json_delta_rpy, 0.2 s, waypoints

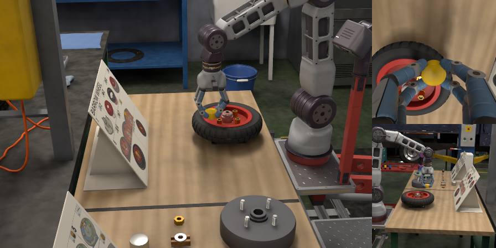R 697 102 138, 0 1 -100, 100 5 0, 19, tips 19 -18 146, 18 17 146, -18 17 146, -18 -19 146. Base. Camera 865 1588 866, -5 -89 -46, -100 6 -1

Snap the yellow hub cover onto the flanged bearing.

{"arm": {"position": {"x": -35.7, "y": -55.9, "z": -1.0}, "rotation": {"roll": -0.5, "pitch": -0.2, "yaw": -1.5}, "grip": 0.04, "thumb": {"thumb_x": -1.0, "thumb_y": 12.7, "thumb_z": -5.1}, "index": {"index_x": 1.0, "index_y": -19.7, "index_z": -7.8}, "middle": {"middle_x": 1.0, "middle_y": -16.5, "middle_z": -6.7}, "ring": {"ring_x": 1.0, "ring_y": 17.9, "ring_z": -7.0}}, "base": {"forward": 0.1, "left": -0.2, "turn_left": 0.0}}
